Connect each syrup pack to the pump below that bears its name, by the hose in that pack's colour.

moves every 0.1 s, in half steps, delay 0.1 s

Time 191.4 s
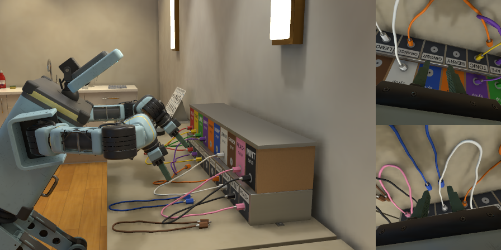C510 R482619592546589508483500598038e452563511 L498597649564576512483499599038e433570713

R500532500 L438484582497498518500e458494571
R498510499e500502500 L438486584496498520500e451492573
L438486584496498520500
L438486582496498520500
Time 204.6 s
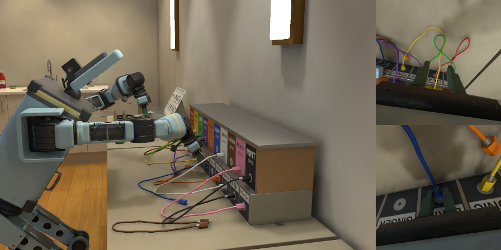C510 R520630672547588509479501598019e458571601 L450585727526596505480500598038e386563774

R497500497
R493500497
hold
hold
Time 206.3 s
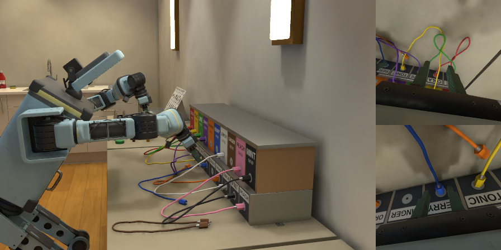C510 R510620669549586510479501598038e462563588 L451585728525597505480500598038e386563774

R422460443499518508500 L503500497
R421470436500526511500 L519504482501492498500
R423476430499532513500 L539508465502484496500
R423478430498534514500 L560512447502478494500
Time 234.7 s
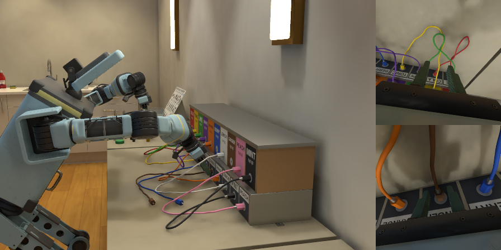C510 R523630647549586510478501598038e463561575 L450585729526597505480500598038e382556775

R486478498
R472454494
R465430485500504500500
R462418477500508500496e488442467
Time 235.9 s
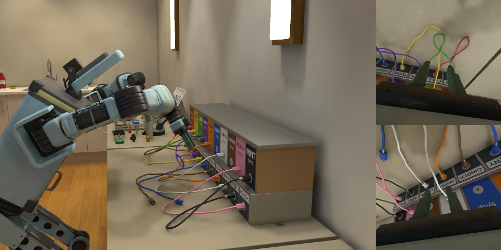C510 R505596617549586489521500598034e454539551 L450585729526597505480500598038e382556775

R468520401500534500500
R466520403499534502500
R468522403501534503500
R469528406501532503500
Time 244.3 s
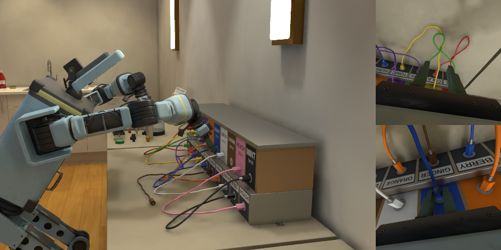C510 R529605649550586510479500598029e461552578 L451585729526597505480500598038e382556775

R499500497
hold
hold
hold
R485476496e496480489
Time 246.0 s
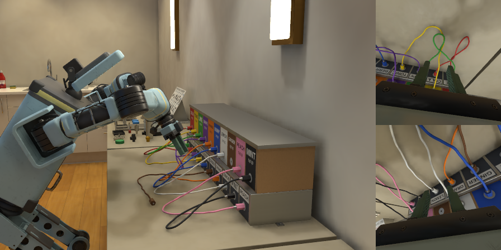C510 R496601619548586484532500595038e455538554 L450585729526597505480500598038e382556775

R448522438500538500500
R447522440499538502500
R449522441499540502500
R449522441499540502500
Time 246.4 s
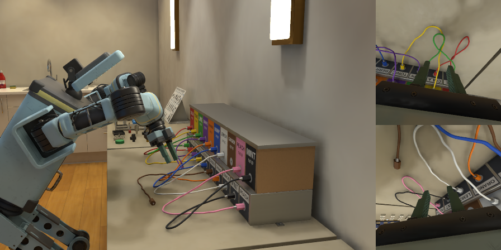C510 R483606604540586469562500579038e453540546 L450585729526597505480500598038e382556775

R447522440501538503500e489504469
R449526441502538501500e488506467
R453532443500538500500e491512470
R458548451499538502500
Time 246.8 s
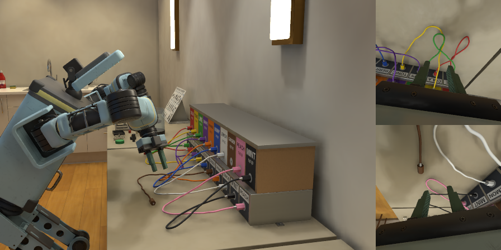C510 R472611591529587459582500558038e451542539 L450585729526597505480500598038e382556775

R468564464499536502500
R483570479500526500500
R495562491500514500500
R498536499
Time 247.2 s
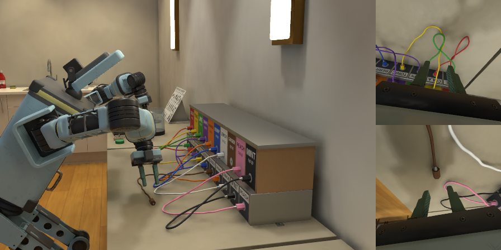C510 R466623584519587454592500539038e452548538 L450585729526597505480500598038e382556775

R499512502
hold
R500500500500500500500
R500502500
R503510499500504500500
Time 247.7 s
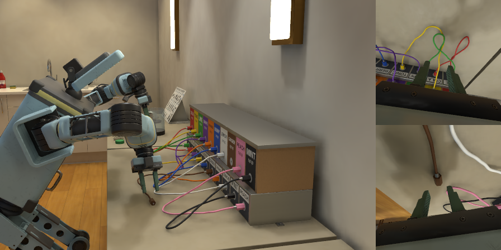C510 R466628584518587453593500537038e453551539 L450585729526597505480500598038e382556775

R503522497500506500500
R503534497499506502500
R505538498499506502500
R503534499e507514509
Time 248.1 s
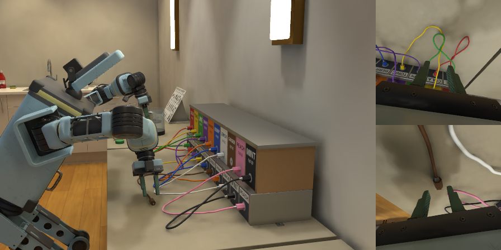C510 R467633584516587452594501533038e455555540 L450585729526597505480500598038e382556775

R500528500e505508509
hold
R500504500
R500500500500500500462
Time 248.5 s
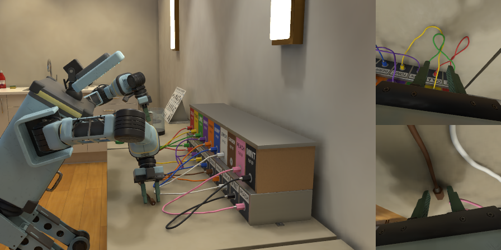C510 R467638583515586452595501532038e456556541 L450585729526597505480500598038e382557775

hold
hold
hold
hold
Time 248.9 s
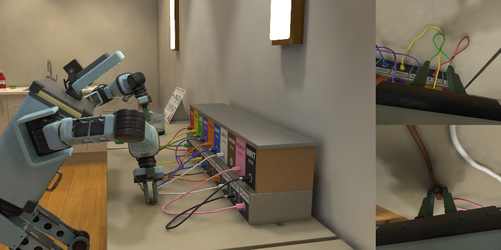C510 R467638583515586452595501532019e456556541 L450585729526597505480500598038e382557775

hold
R500472500 Le498490499
R502442501501496498500
R510424502501482498500
R516422503500470500500
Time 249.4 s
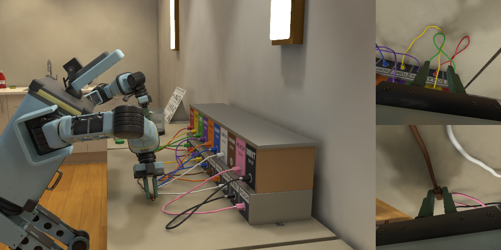C510 R467630584517587453594500535019e453549539 L450585729526597505480500598038e381555775

R525426507499464502500
R534438508499462502500e480466485
R544450510498462499500e483470484
R550456511501462498500e484480487
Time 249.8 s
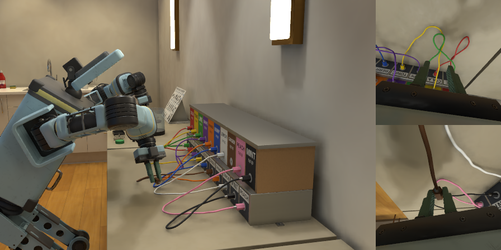C510 R474615585529587459581501559019e449542535 L450585729526597505480500598038e381555775

R554460512500462500500
R557464514500462500500
R559468515501460498500e495514482
R560470513501460498500e495518481
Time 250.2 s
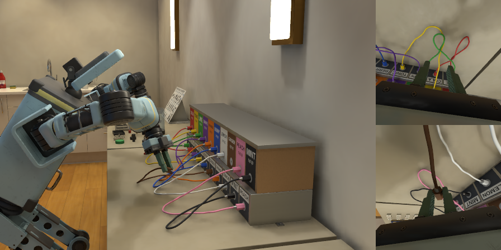C510 R486607588539587469560501580019e447541531 L450585729526597505480500598038e381555775

R561474511500462500500
R562474514500462500500
R563476516501462498500
R564478514499460497500
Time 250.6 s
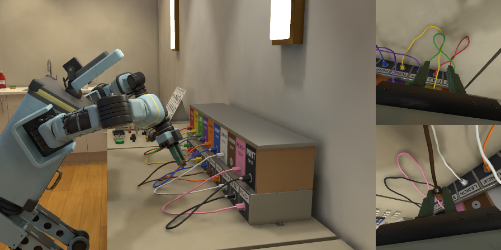C510 R498602590545587480538501592019e446543530 L450585729526597505480500598038e381555775

R564484514498460499500
R564488514500462500500
R565494515500462500500
R567500516501462498500e509508510
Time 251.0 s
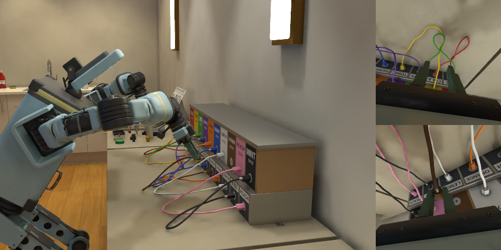C510 R513598594550587496506501600019e447545530 L450585729526597505480500598038e381555775

R573512518501462498500
R577522518500466500500
R570532515500480500500
R554534510
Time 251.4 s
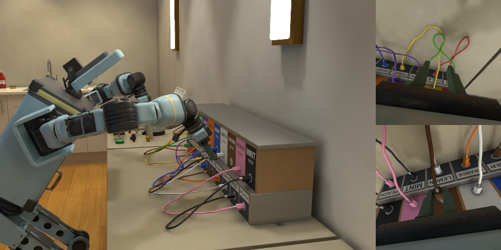C510 R528600597549587508482501598019e451548534 L450585729526596505480500598038e381556775

R530522506
hold
hold
R497500501
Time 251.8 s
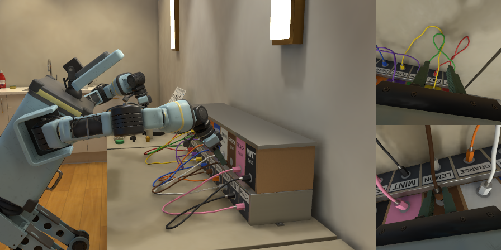C510 R535605599549587510480501598019e454551539 L450585729526597505480500598038e381555775

R500502500500498500500
R506500502
R509500504500498500500
R510500507
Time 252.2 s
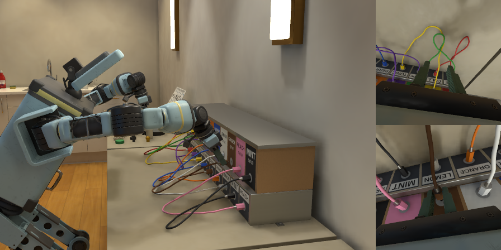C510 R536605599549587510479501598019e454552540 L450585729526597505480500598038e381555775

R514500504
R516498503
R520498504
R528500506
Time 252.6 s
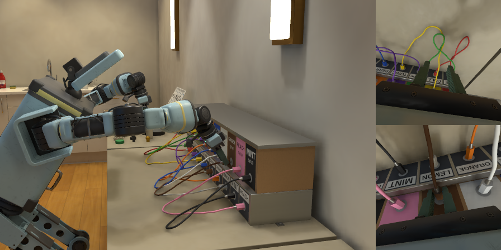C510 R538605600548587510478501598019e455552543 L450585729526596505480500598038e381555775

R532502507
R530502506
hold
hold
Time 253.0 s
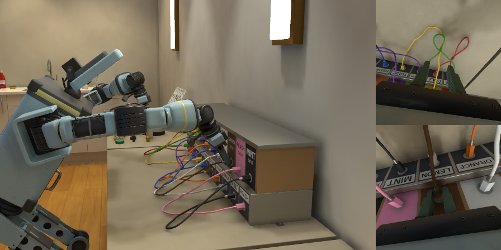C510 R540605600547588510478501598019e456553545 L450585728526596505480500598038e381555775

R528502506
R530502506
hold
R528502506
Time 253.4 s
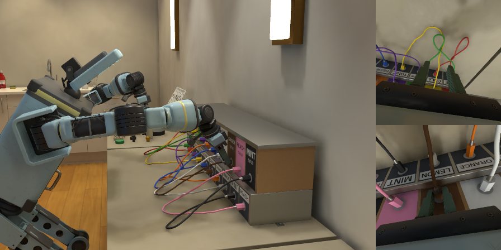C510 R540605600546588509479501598019e457553545 L449584728526596505480500598038e381555775

R512502503
R496502500
R492502499
hold
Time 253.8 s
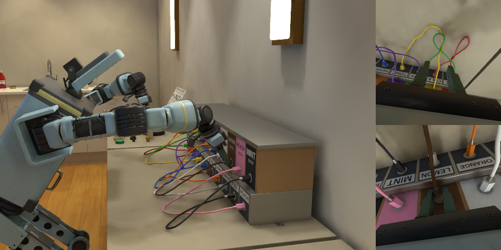C510 R540605600549587510478501598019e456552542 L451585729525597505480500598038e381556775

hold
hold
R493500501500498500519
hold
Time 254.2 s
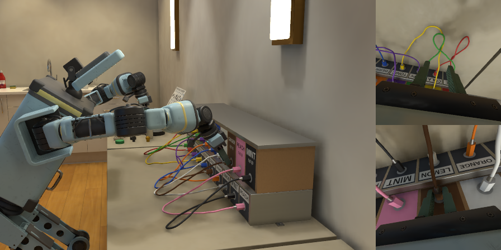C510 R540605600550586511478501598020e455552542 L451585729526597505480500598038e381555775

hold
hold
hold
hold
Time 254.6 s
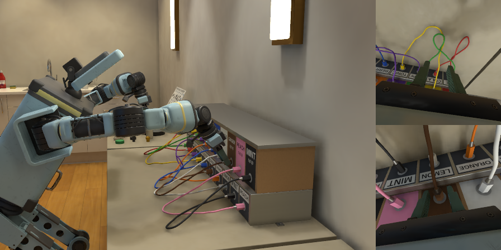C510 R539605600549586511478501597038e455552542 L450585729526597505480500598038e381555775

hold
R486480496e494482493
R470456494
R450438489
R434438487
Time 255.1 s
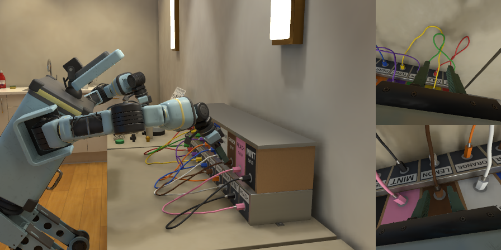C510 R536600599550586511478501597038e453549539 L451585729526597505480500598038e381555775

R422440484
R417448481499500502500
R412458482
R408464480
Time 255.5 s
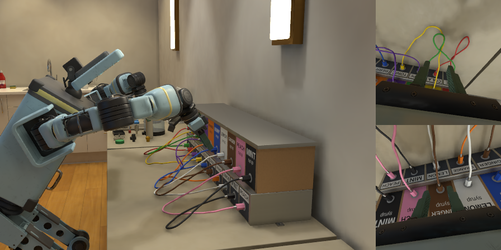C510 R519588596550586511478501597038e446543529 L450585729526597505480500598038e381555775

R407464479e466512453
R410466481e471520457
R424472485e477514468
R442478488e485516478
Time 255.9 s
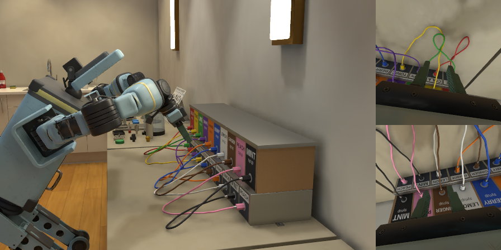C510 R498579591550586511478501597038e437545517 L450585729526596505480500598038e381555775

R468490493
R490498498
hold
hold
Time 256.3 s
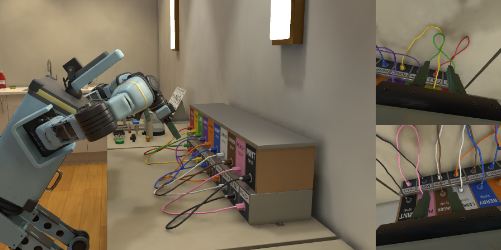C510 R492576590549586510478501597038e436547515 L450585729526597505480500598038e381555775

hold
hold
hold
hold
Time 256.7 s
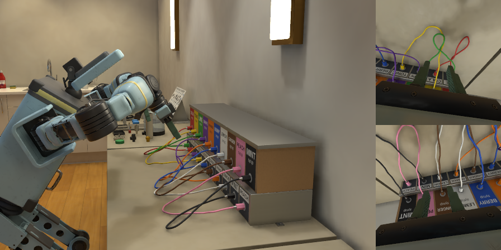C510 R492576590549586510478501597038e436547515 L450585729526597505480500598038e381555775

hold
hold
hold
hold
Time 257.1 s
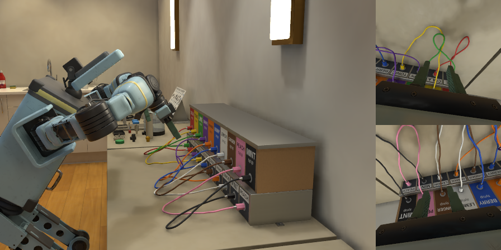C510 R492576590549586510478501597038e436547515 L450585729526597505480500598038e381555775

done
